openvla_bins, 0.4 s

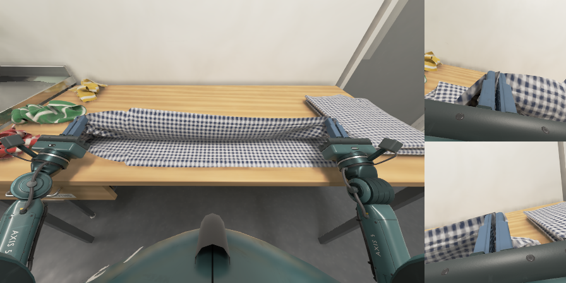R 373 -59 461, 2 -84 54, 100 1 -1, 5. L -414 -66 465, 7 -84 54, 100 4 -6, 4. Base. Head 0 43. Camera 1201, 0 -73 -68

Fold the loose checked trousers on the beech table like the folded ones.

128 157 118 140 129 128 4 127 149 127 140 132 132 3 128 128 128 128 128
